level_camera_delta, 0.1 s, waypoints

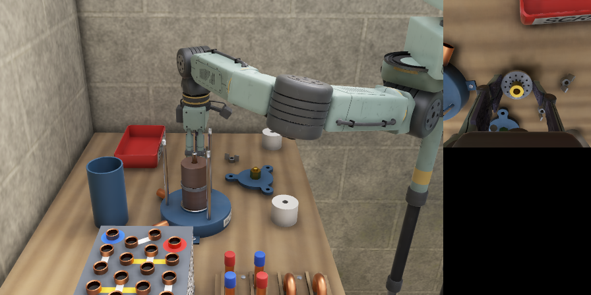R -58 532 998, 0 100 0, 9 0 100, 58. Base. Camera 568, 0 45 89, 100 0 0

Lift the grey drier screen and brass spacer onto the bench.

R500502500500500500488 B500500500
